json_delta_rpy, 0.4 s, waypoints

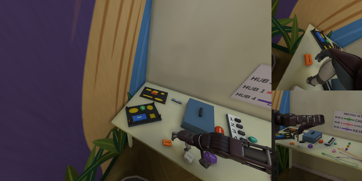R 376 -154 855, 0 0 -100, 56 83 0, 57, tips 13 4 104, 20 74 105, 6 74 105, -9 34 55, -18 33 50. Base. Camera 132 21 1395, 73 21 -65, 28 -96 0

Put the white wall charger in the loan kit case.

{"arm": {"position": {"x": -28.9, "y": -58.4, "z": -13.6}, "rotation": {"roll": 0.2, "pitch": -0.1, "yaw": 4.9}, "thumb": {"thumb_x": 0.0, "thumb_y": -0.1, "thumb_z": 0.0}, "index": {"index_x": 0.0, "index_y": 0.2, "index_z": 0.0}, "middle": {"middle_x": 0.0, "middle_y": 0.2, "middle_z": 0.0}, "ring": {"ring_x": -0.1, "ring_y": 0.1, "ring_z": -0.4}, "little": {"little_x": 0.4, "little_y": 0.0, "little_z": 0.0}}, "base": {"forward": 0.0, "left": -0.2, "turn_left": 0.0}}
